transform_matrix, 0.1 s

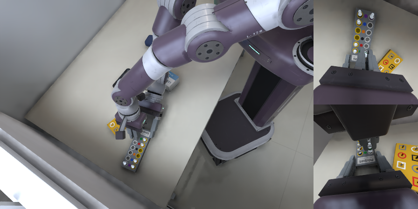R 547 53 21, 64 63 -45, 70 -71 0, 60. L 580 62 48, 19 18 -97, 70 -71 1, 10. Camera 499 355 722, -5 -48 -87, -91 39 -16
right matrix: 0.317 0.702 0.638 0.547 0.316 -0.713 0.627 0.053 0.894 0.003 -0.447 0.021; gripper: 0.060
left matrix: 0.688 0.700 0.192 0.580 0.677 -0.714 0.178 0.062 0.262 0.008 -0.965 0.048; gripper: 0.010

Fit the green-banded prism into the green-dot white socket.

right matrix: 0.326 0.702 0.633 0.546 0.325 -0.712 0.623 0.052 0.888 0.003 -0.461 0.015; gripper: 0.050
left matrix: 0.688 0.700 0.192 0.581 0.677 -0.715 0.176 0.063 0.260 0.009 -0.965 0.047; gripper: 0.009
